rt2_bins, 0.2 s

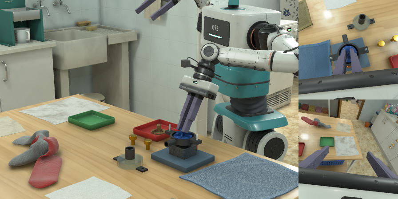R 299 -362 394, 84 7 -54, 14 -98 10, 128. L 458 355 114, 45 13 -89, 27 -96 0, 14. Base. Camera 1131 1721 668, -36 -89 -29, -93 38 -1

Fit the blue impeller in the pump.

0 128 128 128 128 128 128 0 128 128 121 128 128 128 255 128 128 128
